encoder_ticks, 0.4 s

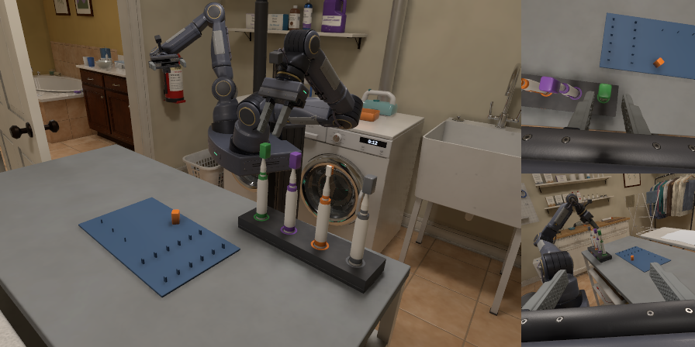R joints 23 2 6 119 59 94 59, 315 -117 335, -5 100 -7, 100 5 -8, 110. L joints 129 66 144 94 101 -99 5, 185 625 268, 45 25 -86, 49 -87 0, 36. Torso joints 522. Base. Camera 508 1372 502, -35 -85 -40, -93 36 3
2306,2071,2111,3402,2718,3112,2725,110,3520,2799,3685,3121,3198,924,2104,36,522,0,0,2048

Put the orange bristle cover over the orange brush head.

2306,2072,2111,3403,2717,3112,2723,110,3459,2733,3620,3220,3148,960,2391,36,522,0,0,2048
